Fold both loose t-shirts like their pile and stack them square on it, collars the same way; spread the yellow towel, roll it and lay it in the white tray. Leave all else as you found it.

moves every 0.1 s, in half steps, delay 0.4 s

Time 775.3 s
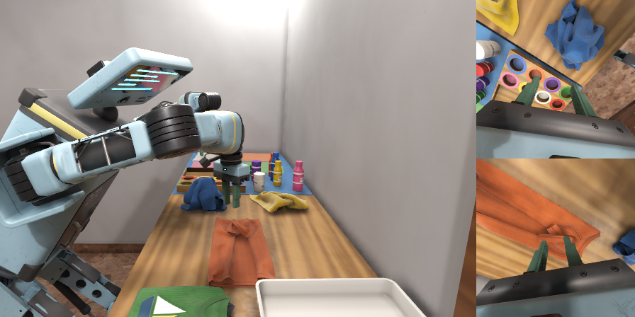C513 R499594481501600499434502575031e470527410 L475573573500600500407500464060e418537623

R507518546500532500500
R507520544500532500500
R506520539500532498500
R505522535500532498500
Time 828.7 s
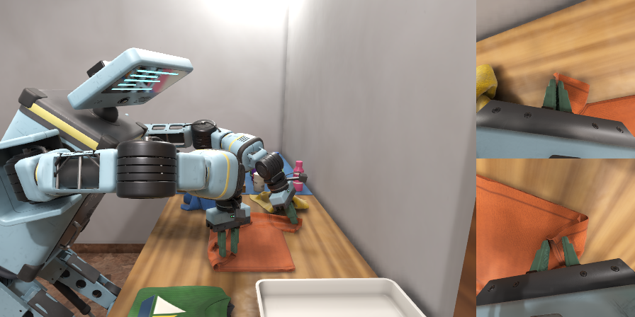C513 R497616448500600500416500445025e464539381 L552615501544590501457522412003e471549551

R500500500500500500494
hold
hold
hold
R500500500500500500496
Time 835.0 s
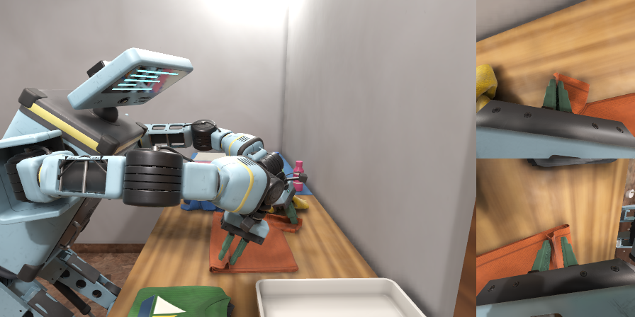C513 R496614436458591499410458494021e466543384 L552615501544590501457522412003e471549551

R518478501
R516478500
R520478501500500498503
R542482502500500490500
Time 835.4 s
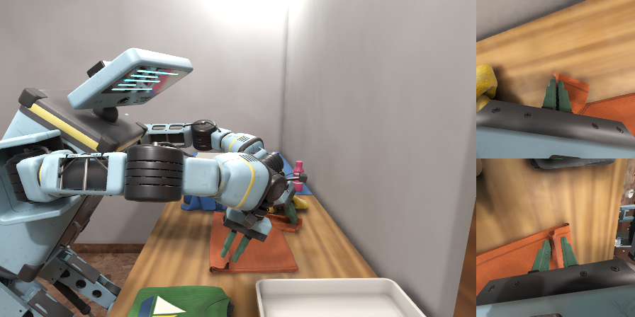C513 R498611436458591499410458494021e466542385 L552615501544590501457522412003e471549551

R562488503501502482500
R570492507501502478500
R568494504500502476503
R562494503500502476500
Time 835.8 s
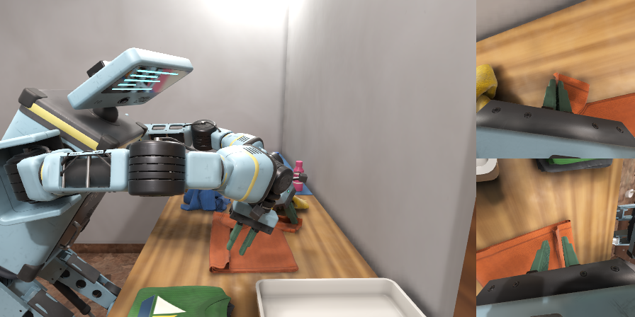C513 R502606436459591499409459494024e467540387 L552615501544590501457522412003e471549551

R558494505500502476500
R550498504500502476500
R544500503500502476503
R538500502500502476500e495488495
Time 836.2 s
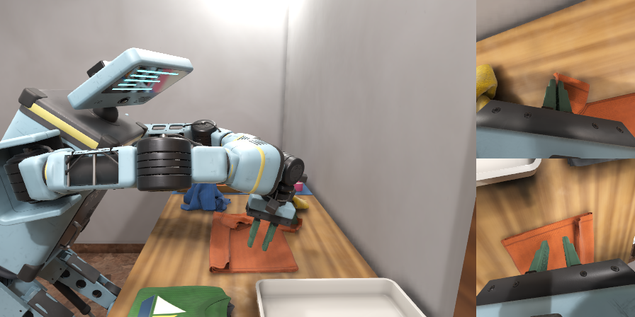C513 R517605437474597500403474495027e469539392 L552615501544590501457522412003e471549551

R530500501501502478500e495486493
R524502502500502486500e502496502
R520508501
R520514503
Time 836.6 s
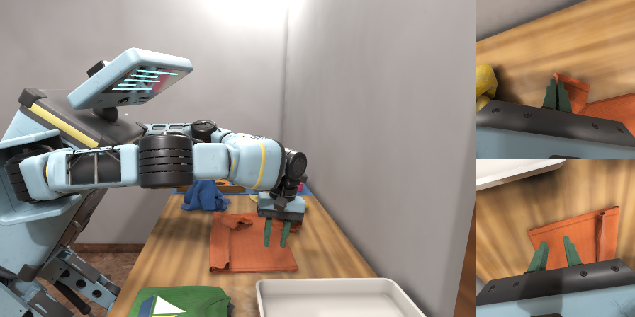C513 R528604438492600500400492497030e469538394 L552615501544590501457522412003e471549551

R516526500
R514530502
R512532500
R508536501
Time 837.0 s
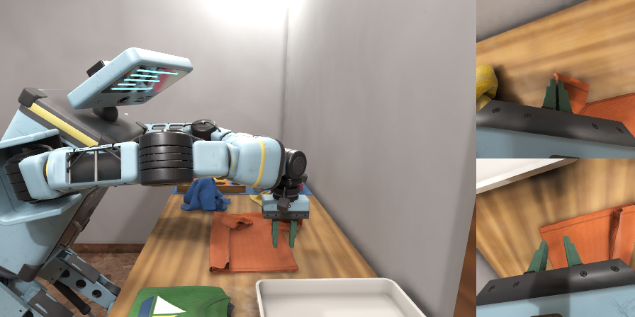C513 R533605438501600500400500498030e469537394 L552615501544590501457522412003e471548551

R504534501
R502522500
hold
R500500500
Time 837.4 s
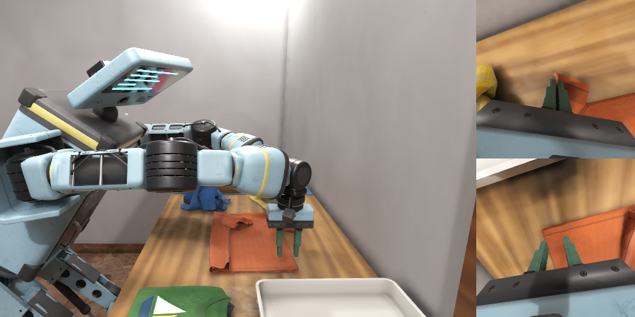C513 R536612438500600500400500498030e471542397 L552615501544590501457522412003e471549551

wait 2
R500504500
R500510500
R500512500
R500512500
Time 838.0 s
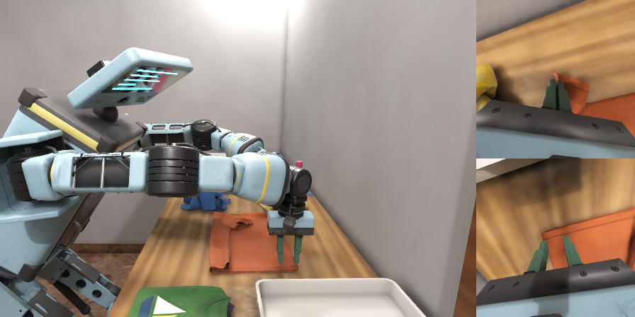C513 R536616438500600500400500498030e472544398 L552615501544590501457522412003e471549551

R500512500
R500510500
R500506500
hold
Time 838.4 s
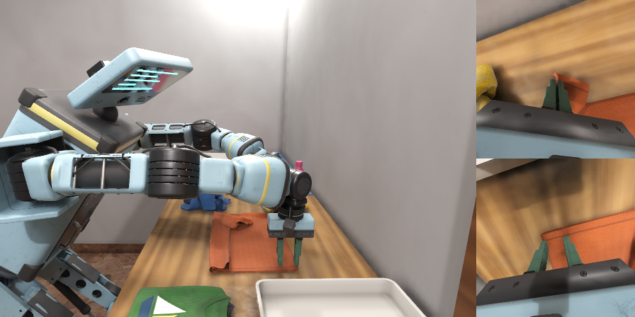C513 R536617438500600500400500498030e472545398 L552615501544590501457522412003e471549551

hold
R498502500500500500495
R496502499500500500490
R496502499
R496502499500500500496
